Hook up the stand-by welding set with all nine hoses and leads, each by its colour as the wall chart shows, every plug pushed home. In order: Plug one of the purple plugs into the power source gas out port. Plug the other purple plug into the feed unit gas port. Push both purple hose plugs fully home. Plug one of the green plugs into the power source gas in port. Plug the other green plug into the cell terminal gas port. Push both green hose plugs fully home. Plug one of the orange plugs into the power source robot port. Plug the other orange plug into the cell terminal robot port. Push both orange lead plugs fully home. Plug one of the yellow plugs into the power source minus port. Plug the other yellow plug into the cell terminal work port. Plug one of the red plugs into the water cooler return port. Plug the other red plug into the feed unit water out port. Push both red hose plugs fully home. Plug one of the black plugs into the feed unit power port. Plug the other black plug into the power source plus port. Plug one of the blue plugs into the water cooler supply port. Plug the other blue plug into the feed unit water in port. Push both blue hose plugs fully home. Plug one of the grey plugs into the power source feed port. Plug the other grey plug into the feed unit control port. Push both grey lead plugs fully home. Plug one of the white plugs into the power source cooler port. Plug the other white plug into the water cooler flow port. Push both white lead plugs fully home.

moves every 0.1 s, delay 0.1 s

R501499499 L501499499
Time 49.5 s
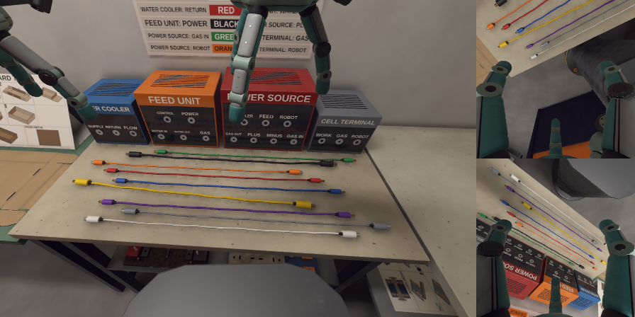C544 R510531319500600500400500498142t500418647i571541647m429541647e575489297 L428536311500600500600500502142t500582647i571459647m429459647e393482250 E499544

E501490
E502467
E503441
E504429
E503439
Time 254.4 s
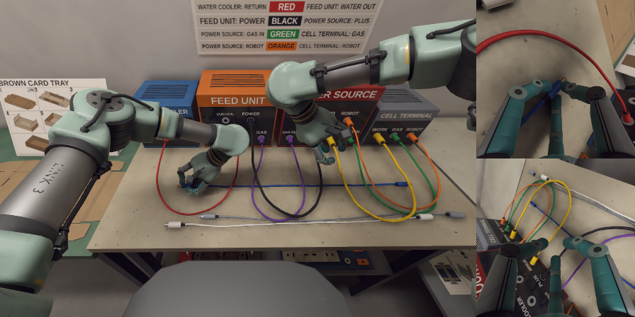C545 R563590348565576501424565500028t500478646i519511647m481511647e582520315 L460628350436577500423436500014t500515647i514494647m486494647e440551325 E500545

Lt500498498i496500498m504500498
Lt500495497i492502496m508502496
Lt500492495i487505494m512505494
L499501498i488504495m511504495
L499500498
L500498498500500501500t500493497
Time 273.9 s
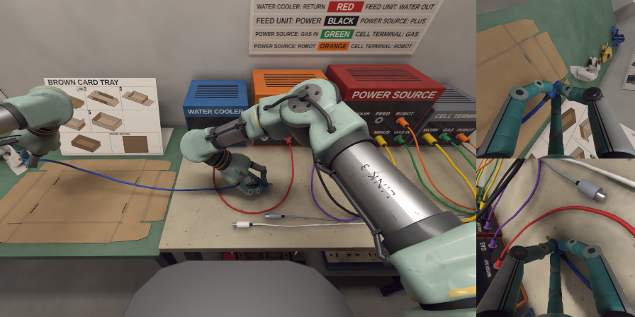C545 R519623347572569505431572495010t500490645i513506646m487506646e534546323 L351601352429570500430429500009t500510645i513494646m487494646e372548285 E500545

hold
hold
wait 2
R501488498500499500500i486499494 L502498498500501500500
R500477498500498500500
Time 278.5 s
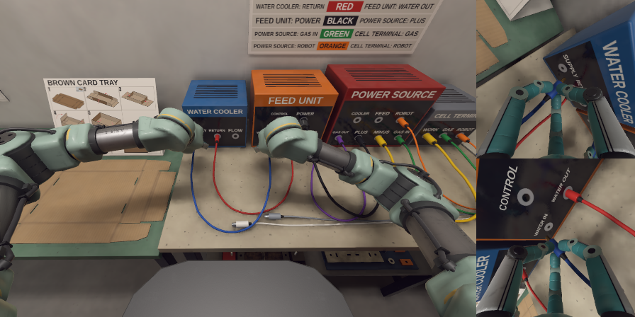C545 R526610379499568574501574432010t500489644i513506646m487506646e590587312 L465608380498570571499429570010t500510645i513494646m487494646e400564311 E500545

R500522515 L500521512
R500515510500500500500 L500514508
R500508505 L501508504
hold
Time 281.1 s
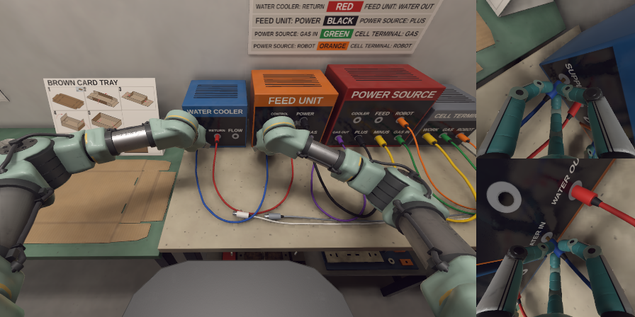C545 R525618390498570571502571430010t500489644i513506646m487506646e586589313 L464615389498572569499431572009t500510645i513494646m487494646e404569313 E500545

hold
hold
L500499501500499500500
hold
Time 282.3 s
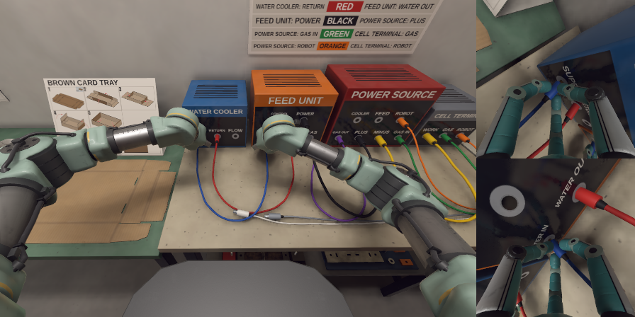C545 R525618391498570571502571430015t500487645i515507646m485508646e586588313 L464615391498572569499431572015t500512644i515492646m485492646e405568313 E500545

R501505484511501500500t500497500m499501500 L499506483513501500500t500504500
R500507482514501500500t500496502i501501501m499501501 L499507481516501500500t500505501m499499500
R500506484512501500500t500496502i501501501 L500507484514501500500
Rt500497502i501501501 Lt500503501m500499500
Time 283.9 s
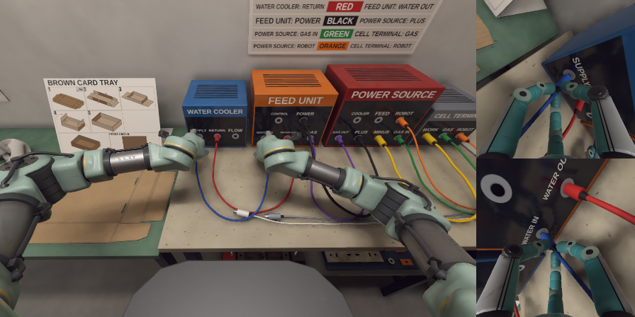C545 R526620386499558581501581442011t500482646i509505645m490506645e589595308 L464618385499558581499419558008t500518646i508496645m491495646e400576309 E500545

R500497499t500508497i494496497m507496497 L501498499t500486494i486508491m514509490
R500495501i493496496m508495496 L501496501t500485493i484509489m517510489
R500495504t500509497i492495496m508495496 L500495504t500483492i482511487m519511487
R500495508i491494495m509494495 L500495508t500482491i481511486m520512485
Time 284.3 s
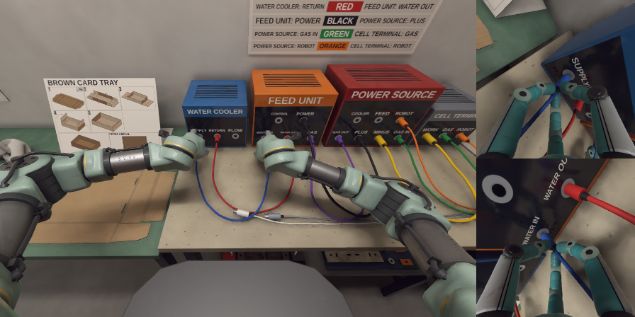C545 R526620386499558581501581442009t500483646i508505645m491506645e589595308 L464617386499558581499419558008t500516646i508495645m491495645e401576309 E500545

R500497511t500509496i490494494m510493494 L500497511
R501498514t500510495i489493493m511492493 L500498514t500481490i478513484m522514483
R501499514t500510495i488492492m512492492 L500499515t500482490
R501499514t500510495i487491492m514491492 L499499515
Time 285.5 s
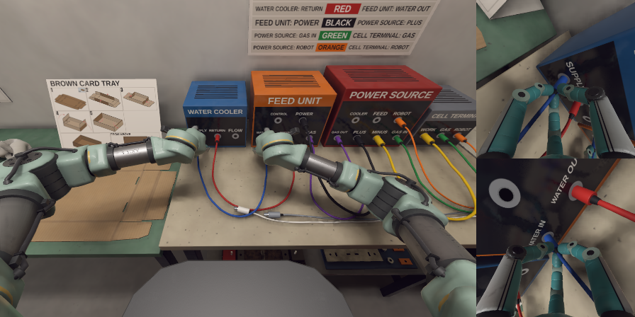C544 R525619392499559581501581441007t500489644i508508644m491509645e587593313 L464617391499559581499419559007t500511644i507492645m492491645e402575313 E500545

Rt500513492i479484484
hold
hold
R502498504 L499498505
R502498499t500512493i479484485 L499498500t500486493
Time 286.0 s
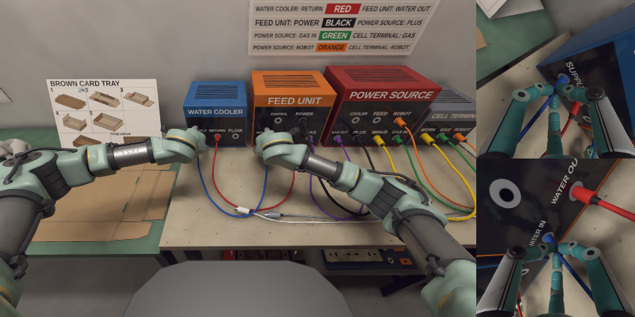C544 R525619392499559581501581441007t500489643i508509644m491509645e587593313 L464616391499559581499419559007t500511644i507492645m492491645e402575313 E500545

R502499498t500507496i486488490m514488490 L499498499t500492496i486512490m515512490
R501498498t500497500i500497498m501496498 L499498499t500502500i500503498m501504497
R501498498t500490503i510503502m491503502 L500498499t500509502i511497501m490498501
R501497498t500490502i512504502m489504502 L500498498t500510502i513496502m488497501
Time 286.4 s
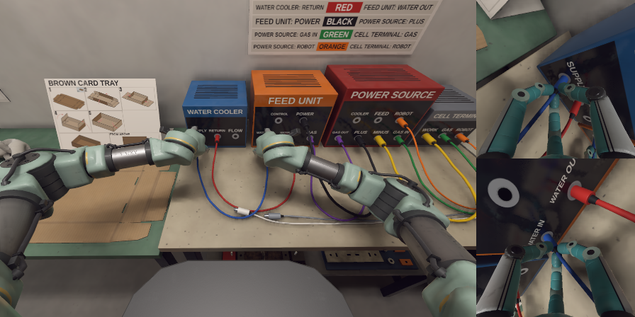C545 R525619389499559581501581441011t500485644i510508644m489508645e588594310 L464617389499559581499419559011t500515645i510493645m490492645e401575311 E500545

R501497496t500490503i513505503m488504502 L500497496t500510502i513495502m488496502
R500496493t500497501i506503501m494502501 L500495493t500504501i506497501m494497501
R500493490i501501500m499501500 L500492490i501499500m499499500
R501489487i499500500m501500500 L500489487t500499500m501500500
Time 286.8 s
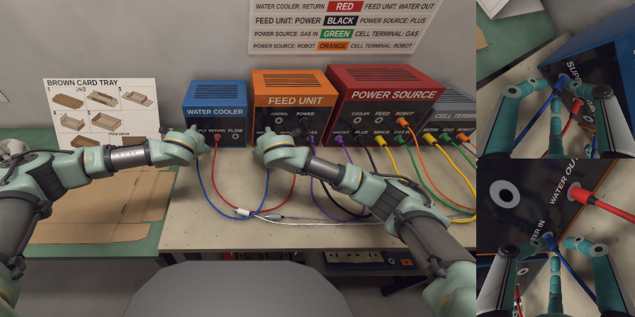C545 R525618388499558581501581442031t500477647i521512647m479512647e589594309 L464616387499559581499419559032t500524647i521488647m479488647e401575310 E500545

R505483485 L497483484t500499500
R509477483 L492477483
R511472483 L489472483
R511471485 L490471485
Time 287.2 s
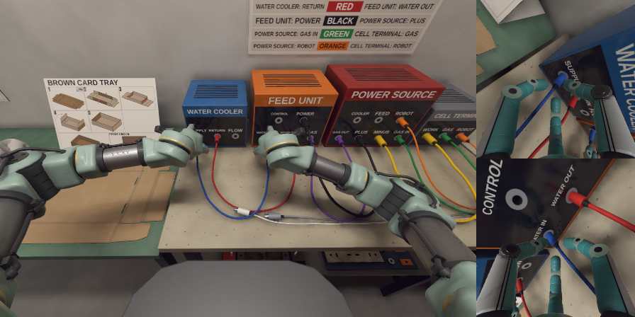C545 R527614384499558581501581442030t500477647i520512647m480512647e590593309 L462611383499559581499419559030t500523647i520488646m480488647e399573309 E500545

R508477489 L493477489
hold
hold
hold
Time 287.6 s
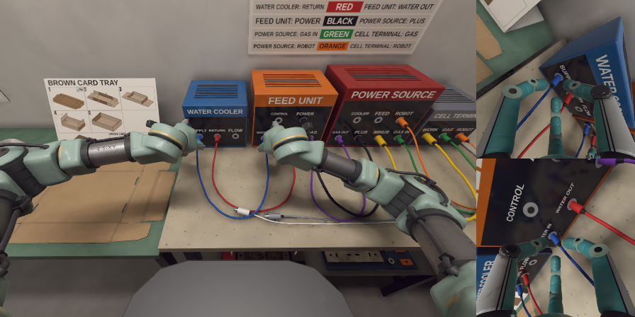C545 R529608381499558581501581442030t500477647i520512647m480512647e593590309 L460605380499559581499419559030t500523647i520488646m480488647e395569308 E500545

hold
R504490494500502500500t500498500i501501500m498501500 L501491494500498500500t500502500i501499500m499499500
R509482489500504501500 L502483488500496499500
R518472482500507501500 L505474482500493499500
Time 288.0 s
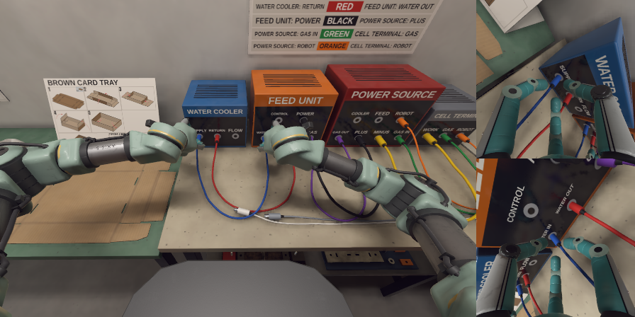C545 R530607380500559581500581442031t500476647i520512647m480512647e594590309 L460604380498559581499419559031t500524647i520488646m480488647e395569307 E500545

R526467478499510502500i501500500 L508468477499491499500
R536462473499514502500 L512464472498487498500e521474517
R543459470498517502500 L514462468498484498500e529463521
R549458468498520502500 L515462466497481498500e534455523
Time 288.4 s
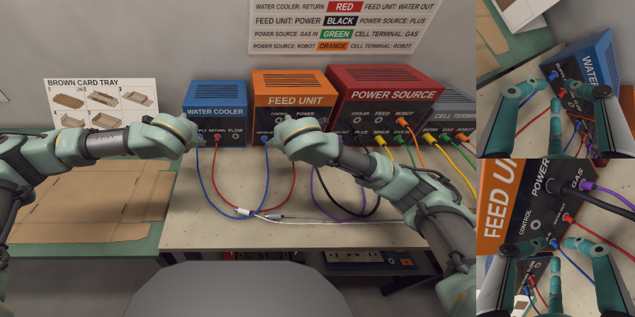C545 R538597374507559580493581441033t500475647i521512647m479513647e596587309 L462595373492560580491420559033t500525647i521488646m479488647e398564310 E500545

R552458467498521502500e530445500 L516463464497480498500e540443521
R553462467498523502500e536421497 L517466463497479498500
R554467466497524503500e539407491 L516471462497478498500
R554476465496525503500 L515478461497477498500
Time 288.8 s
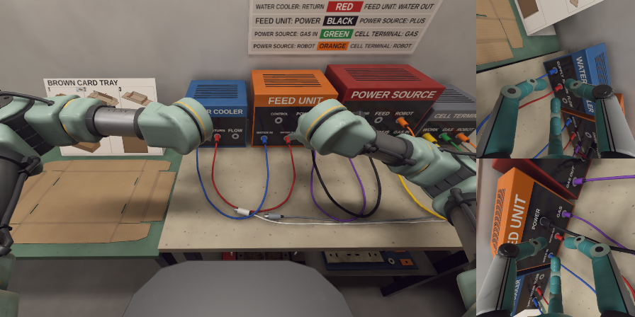C545 R553586364522561576478579443033t500475647i521512647m478513647e605573308 L467585363478562575477422558033t500525647i521488646m479488647e408548317 E500545

R554482465496526503500e531414478 L514483460497476498500
R552489464496526503500e523428476 L513489458497475498500
R552493464496527504500 L513493458497474497500
R551496463496528504500 L512496457497474497500
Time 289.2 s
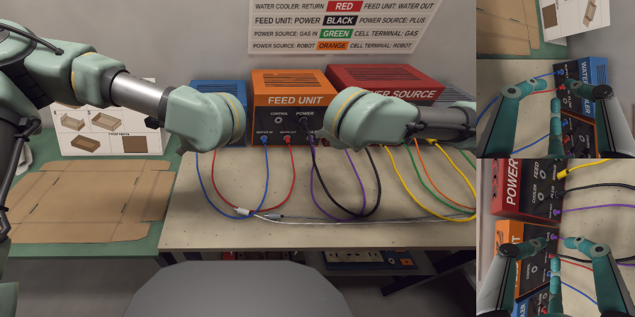C545 R570580354539564566461577448033t500475647i521512647m478513647e615546303 L471580351462565566462424553033t500525647i521488646m479488647e424525318 E500545

R550498463496528504500 L513498457497474497500
R549498463496527503500e516466472 L513498457496474497500
R549498462496527503500 L513499458496474497500
R549498461497527503500 L513499458496474497500e540478488
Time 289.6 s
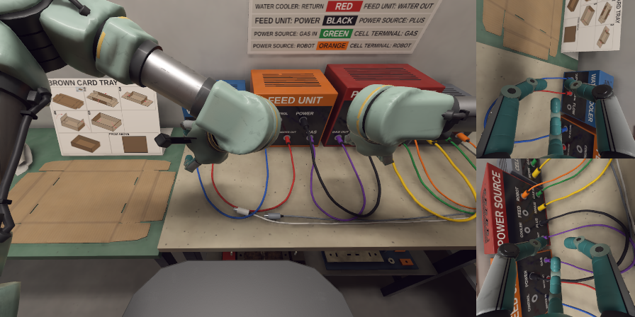C545 R586580343553568550445573459033t500475647i521512647m478513647e621534295 L475580338448568551446427543033t500525647i521488646m479488647e441510314 E500545

R549498460497527503500 L513499458497475497500
R550500460497527503500 L513500459497475497500
R550501461497527503500 L513501462497475497500
R550505464497526503500 L513505467497475496500
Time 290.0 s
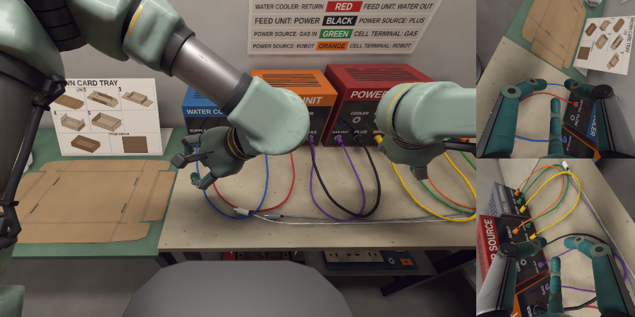C545 R604581329563572529432569476033t500475647i521512647m478513647e629527281 L479580323438572532433431527033t500525647i521488646m479488647e456501309 E500545

R550508468497526503500 L513509474497476496500
R550513475497525503500 L512514481497476496500
R549516481497524503500 L511517488497478497500e516515507
R544518486497521502500 L510518494497480497500
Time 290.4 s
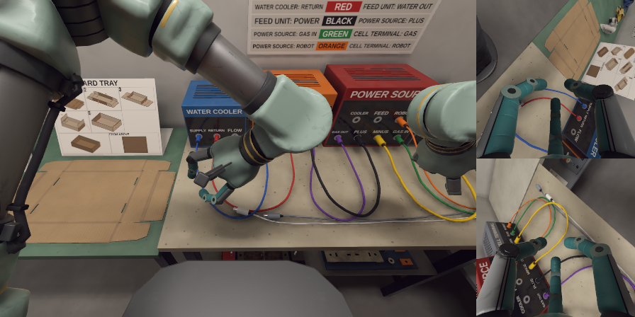C545 R618584321565575512426566492033t500475647i521512647m478513647e633528274 L482583317435575516426434513033t500525647i521488646m479488647e461501308 E500545

R537517489497518502500 L508518497498483498500
R528513492498513501500 L506514499498487498500
R519509494499510501500 L504510499499491499500
R511505496
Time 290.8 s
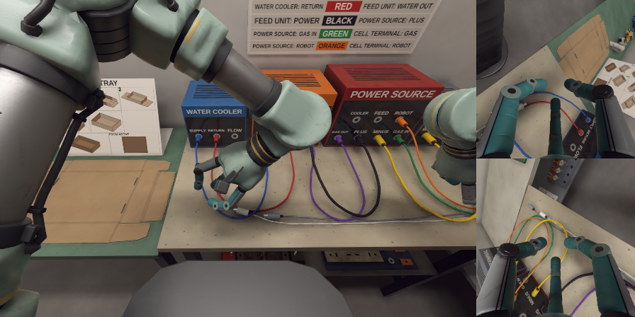C545 R629589318564577497424564504033t500475647i521512647m478513647e637533268 L485589315435576502424435501033t500525647i521488646m479488647e464505310 E500545

hold
L499500499
hold
hold
hold
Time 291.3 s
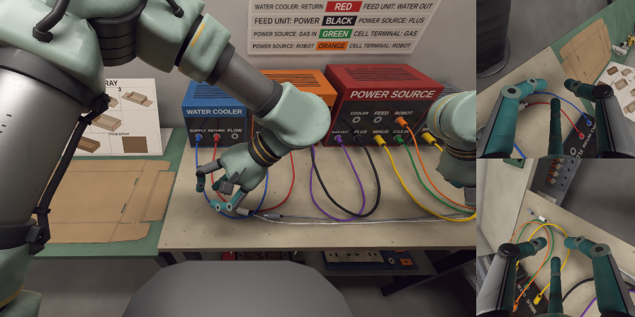C545 R631591317564577495424564507033t500475647i521512647m478513647e638535267 L486590315435576500424435499033t500525647i521488646m479488647e465507310 E500545

hold
R498497499 L498499499
hold
hold
R498498499
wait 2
B500498500
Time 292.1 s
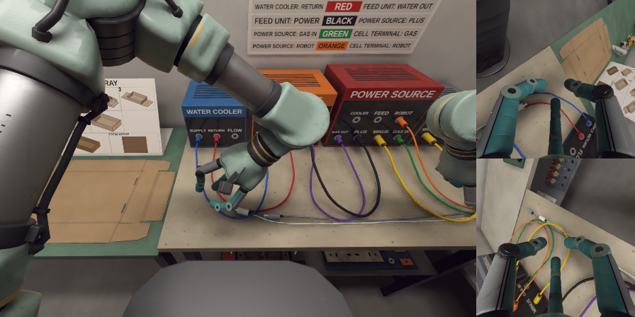C545 R631590317564577495424564507033t500475647i521512647m478513647e638535267 L486590315435576500424435499033t500525647i521488646m479488647e464507311 E500545

B500491500
B500480500
B500469500
L504499499 B500459500
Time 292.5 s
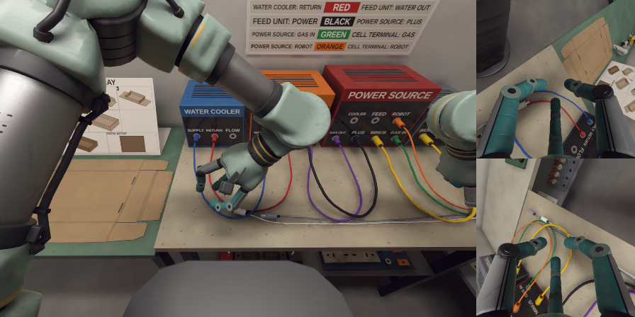C545 R632590317564576495424565507033t500475647i521512647m478513647e640535267 L487590315436577500423436499033t500525647i521488646m479488647e467507311 E500545

B500451500
B500445500
B500441501
B500439501
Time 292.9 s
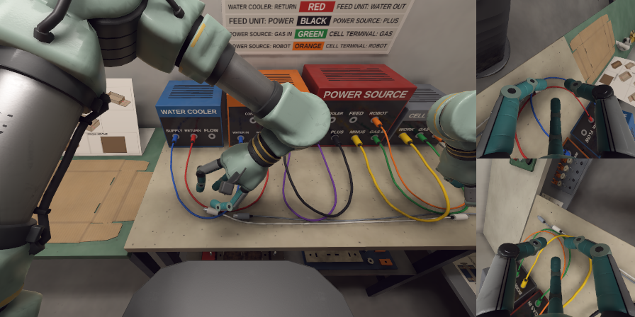C545 R631591317564577495423564507033t500475647i521512647m478513647e638535267 L486590315435576500424435499033t500525647i521488646m479488647e465507311 E500545

B500439500
B500442500
B500446500
B500453500
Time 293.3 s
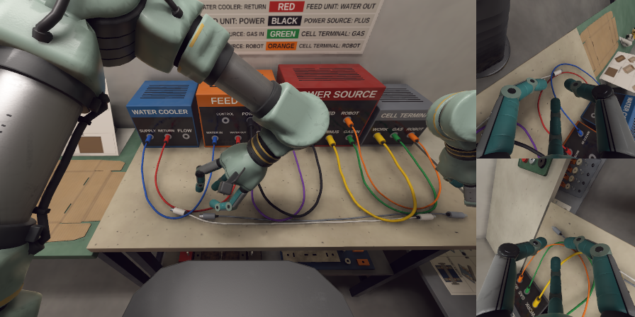C545 R631591317564577495423564507033t500475647i521512647m478513647e634535267 L485590315435576500424435499033t500525647i521488646m479488647e461507311 E500545

B500461500
B500471500
B500481500
hold
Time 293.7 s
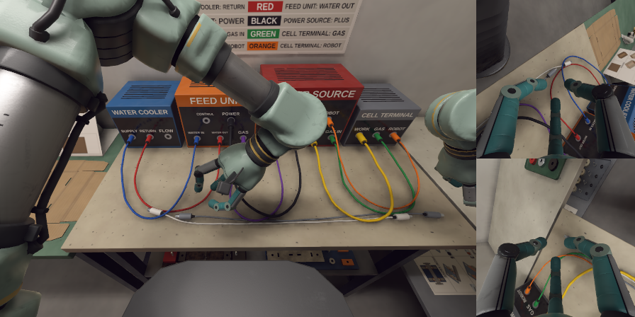C545 R630591318564577495423564507033t500475647i521512647m478513647e636534267 L484590315435576500424435499033t500525647i521488646m479488647e462507311 E500545

hold
R497497498
hold
hold
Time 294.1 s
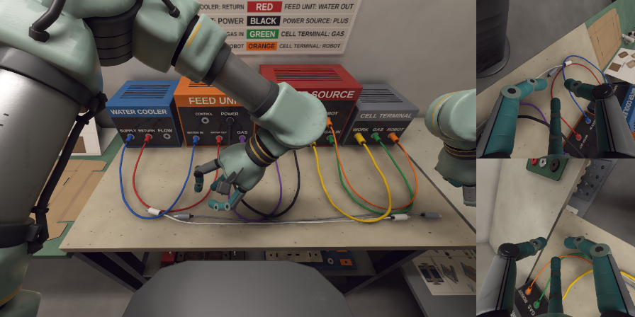C545 R631590317564577495424564507033t500475647i521512647m478513647e638534267 L485590315436577500423436499033t500525647i521488646m479488647e464507311 E500545

hold
hold
hold
hold
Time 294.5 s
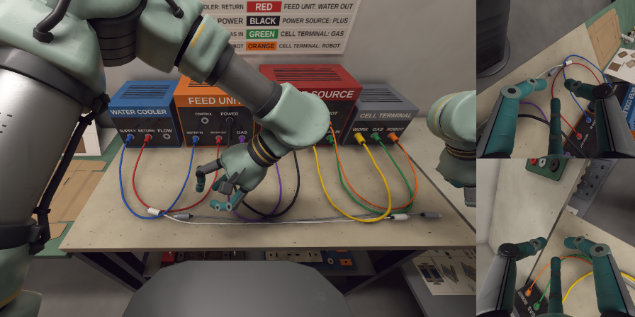C545 R631591317564577495423564507033t500475647i521512647m478513647e638535267 L485590315435576500424435499033t500525647i521488646m479488647e464507311 E500545

R498506499 L498499499
R499516499
R500528499
R500536499
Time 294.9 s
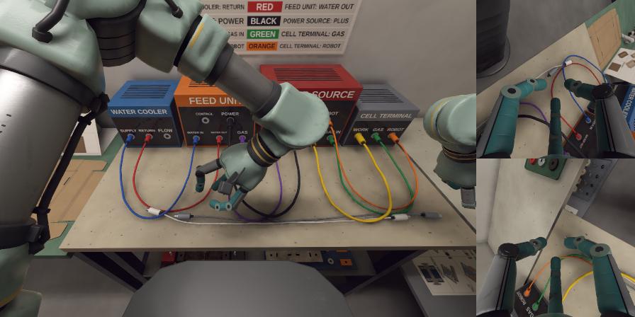C545 R631593317564577495424564507033t500475647i521512647m478513647e638536267 L486590315436576500424436499033t500525647i521488646m479488647e465507311 E500545

R500543499
R499546499
R499543499
R499537499
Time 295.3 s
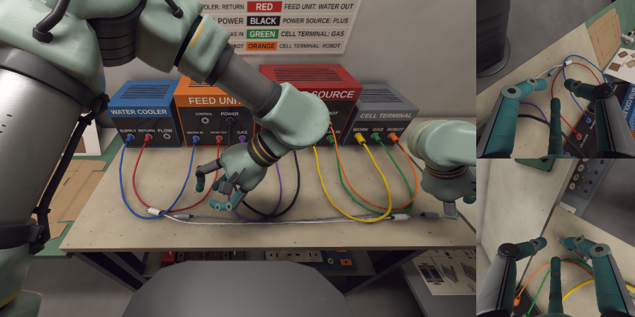C545 R631606318564577495424564507033t500475647i521512647m478513647e638542269 L486590315435576500424435499033t500525647i521488646m479488647e464507311 E500545

R499527499500499500500
R499519499
hold
hold
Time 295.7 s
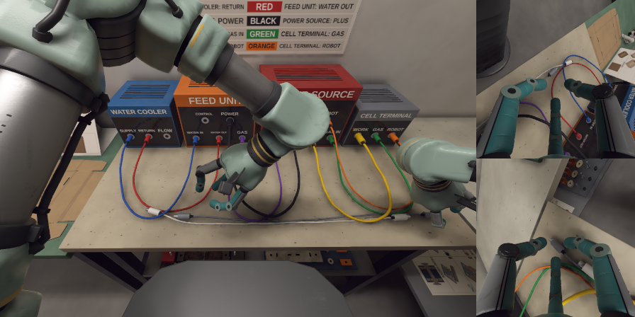C545 R631616318564576495424564506033t500475647i521512647m478513647e638547271 L486590315435576500424435499033t500525647i521488646m479488647e464507311 E500545

hold
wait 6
R503503503t500502499i498499499m502499499
R507509507t500506498i494497498m506496498
R512516512500500499500t500502500i499499500m501499500
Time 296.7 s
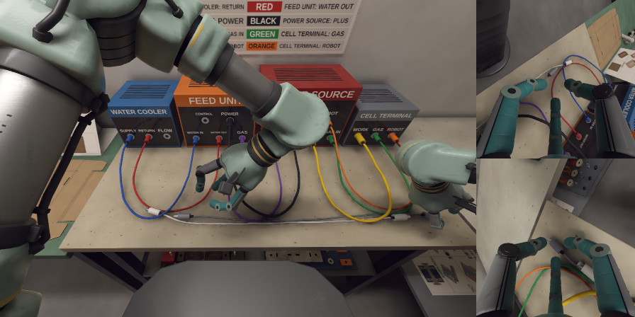C545 R632617318564577495424564506032t500476646i520512646m479512646e638548272 L486590315435576500424435499033t500525647i521488646m479488647e464507311 E500545

R514521515t500504499i495497499m504497499
R513523513t500500501i500500501m500500501
R510523510t500502499i497499499m503499499
R506519505t500499501i501501501m499501501
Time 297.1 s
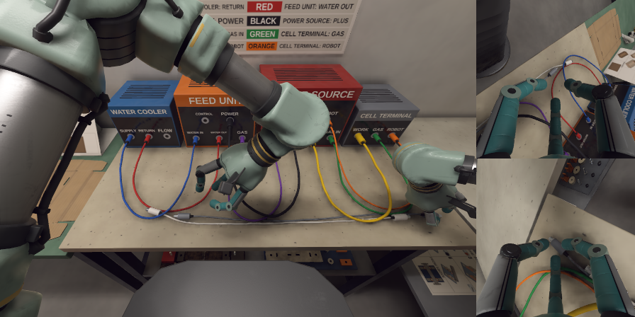C545 R636623322565576494424565506024t500480646i517510646m482510646e637550274 L486590315435576500424435499033t500525647i521488646m479488647e464507311 E500545

R502514502i501501501
R500508500
hold
hold
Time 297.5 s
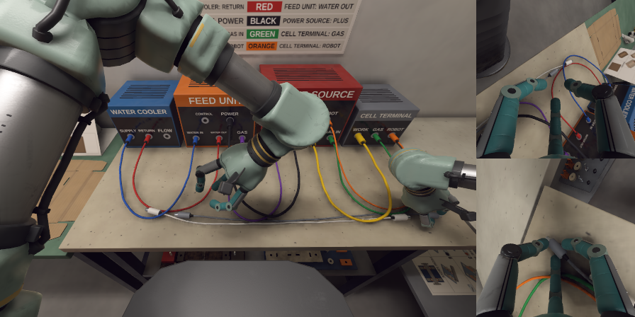C545 R637628324565576495424565506025t500479647i517509646m482509646e636553275 L486590315435576500424435499033t500525647i521488646m479488647e464507311 E500545

Rm499502501
Ri501503501
Ri501504501m499503502
Rm498504502
Ri501505501
Rt500505500i497502501m502501501
Ri496500501m503499501
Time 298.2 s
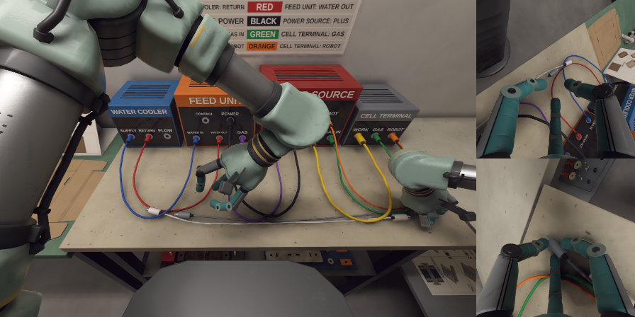C545 R637628324565576495424565506024t500479647i518508646m483509646e637553275 L486590316435576500424435499033t500525647i521488646m479488647e465507311 E500545

R500502498t500506500m504499501
Rt500506499i495499500m504499500
Rt500504499i496500499m504499499
R500501498t500508497i490497496m509497496
Rt500511495i486494493m514494493
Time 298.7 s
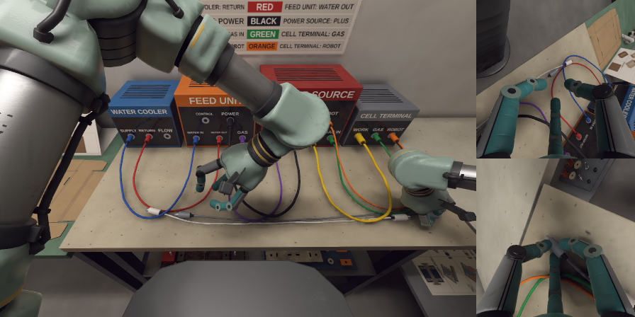C545 R637628324565576495424565506014t500485647i514506646m486506646e637553275 L486590316435576500424435499033t500525647i521488646m479488647e465507311 E500545

hold
R499500498
R498498498500501499500
R498494498499501498500
R497491498499500496500
R496489499499500494500
